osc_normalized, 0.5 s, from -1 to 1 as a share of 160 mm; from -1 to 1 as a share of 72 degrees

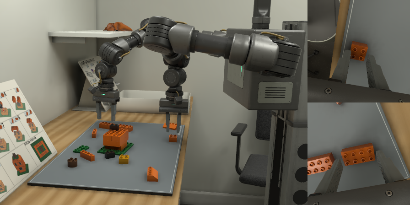R 631 -233 839, 0 0 -100, 88 -47 0, 61. L 357 -43 840, 0 0 -100, 99 -17 0, 29. Base. Camera 533 1391 1242, -7 -98 -20, -100 6 2

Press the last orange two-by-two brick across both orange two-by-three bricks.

[0.000, 0.000, 0.000, 0.000, 0.000, 0.000, -0.12, -0.004, -0.008, -0.082, 0.000, 0.000, 0.000, 0.47, 0.000, 0.000, 0.000]
